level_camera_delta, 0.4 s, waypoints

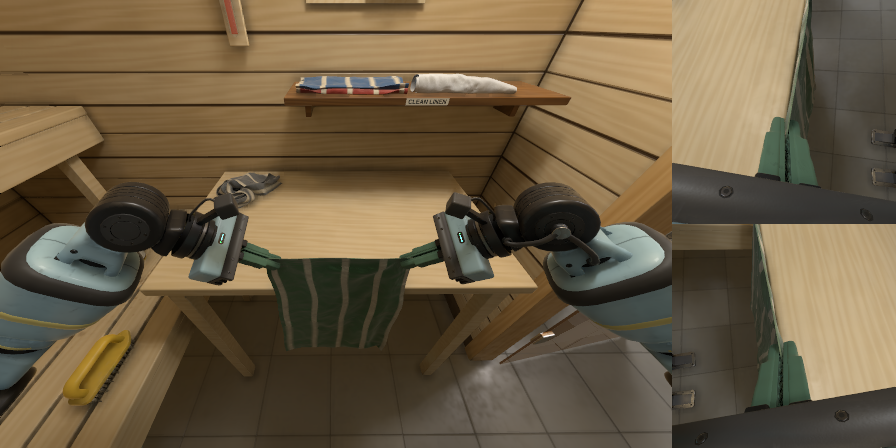R 135 331 265, -66 71 22, 0 -30 95, 2. L -118 331 262, 66 72 22, -1 29 -96, 2. Base. Head 0 42. Camera 1262, 0 67 74, 100 0 0

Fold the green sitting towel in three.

R501495523474502487498 L498495523474497513498 E499500
